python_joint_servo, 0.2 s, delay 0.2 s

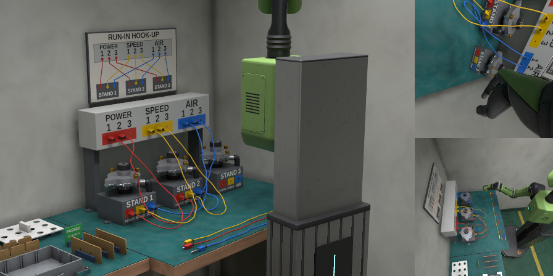R joints 14 30 126 -95 -60, 502 -386 254, 26 -87 -43, 78 45 -44, 10, tips 15 29 125, 15 65 126, 6 43 74, -10 41 66. Torso joints 714. Base. Camera -1239 1167 733, 79 -57 -21, -59 -81 -1
arm.servo_j([0.236, 0.516, 2.200, -1.655, -1.042])
arm.gripper.move(0.010)
arm.move_thumb(0.015, 0.029, 0.125)
arm.move_index(0.015, 0.065, 0.126)
arm.move_middle(0.006, 0.043, 0.074)
arm.move_ring(-0.010, 0.041, 0.066)
torso.move(0.714)
base.move(0.000, 0.000, 0.000)

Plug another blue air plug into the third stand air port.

arm.servo_j([0.237, 0.514, 2.200, -1.656, -1.044])
arm.gripper.move(0.009)
arm.move_index(0.015, 0.064, 0.126)
base.move(0.000, 0.000, -0.176)
